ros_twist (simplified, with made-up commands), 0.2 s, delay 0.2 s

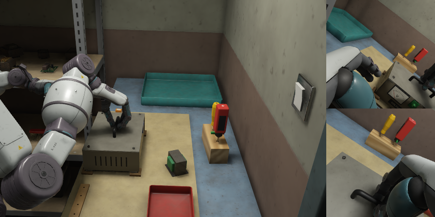R 525 -217 940, 1 1 -100, 83 -56 0, 5, tips 21 47 153, 33 72 155, 9 72 154. L 418 44 936, 7 -92 -39, -100 -7 0, 105, tips 21 5 153, 30 -121 155, 6 -121 154. Base. Camera 76 -1203 1549, 50 74 -45, 84 -54 3

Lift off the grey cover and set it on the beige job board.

right_twist: {linear: {x: 0.002, y: -0.002, z: 0.018}, angular: {x: 0.00, y: 0.00, z: 0.00}}
right_gripper: {position: 0.000}
right_thumb: {thumb_x: 0.000, thumb_y: 0.000, thumb_z: 0.000}
right_index: {index_x: 0.000, index_y: 0.000, index_z: 0.000}
right_middle: {middle_x: 0.000, middle_y: 0.000, middle_z: 0.000}
left_twist: {linear: {x: 0.000, y: 0.000, z: 0.000}, angular: {x: 0.00, y: 0.00, z: 0.00}}
left_gripper: {position: 0.105}
left_thumb: {thumb_x: 0.000, thumb_y: 0.000, thumb_z: 0.000}
left_index: {index_x: 0.000, index_y: 0.000, index_z: 0.000}
left_middle: {middle_x: 0.000, middle_y: 0.000, middle_z: 0.000}
cmd_vel: {linear: {x: 0.000, y: 0.000}, angular: {z: 0.00}}
